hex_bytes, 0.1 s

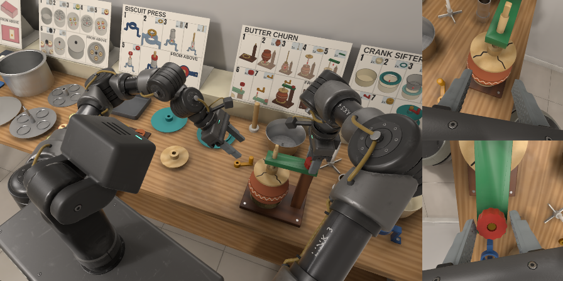R 281 682 533, 0 100 0, 12 0 99, 47. L 74 680 595, 71 69 -16, -22 1 -97, 56. Camera 931, -1 74 67, 100 1 0

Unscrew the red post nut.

8008008007FC800A9B9328008008008008008007CC
